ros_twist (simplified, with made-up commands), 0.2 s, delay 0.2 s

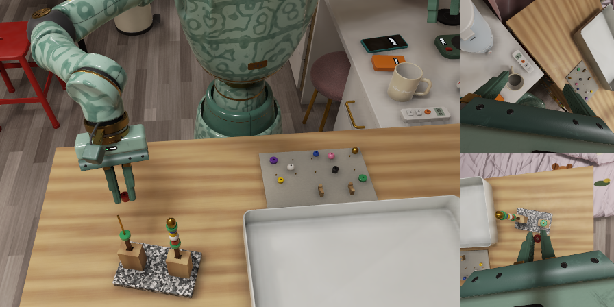R 612 -423 241, 34 -3 -94, -7 -100 1, 14. L 338 412 280, 43 -3 -90, 38 -90 22, 110. Base. Camera 1078 -372 874, -61 19 -77, 30 95 0

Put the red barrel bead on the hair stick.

right_twist: {linear: {x: 0.053, y: -0.045, z: -0.002}, angular: {x: 0.00, y: 0.00, z: 0.00}}
right_gripper: {position: 0.000}
left_twist: {linear: {x: 0.000, y: 0.000, z: 0.000}, angular: {x: 0.00, y: 0.00, z: 0.00}}
left_gripper: {position: 0.110}
cmd_vel: {linear: {x: 0.000, y: 0.000}, angular: {z: 0.00}}
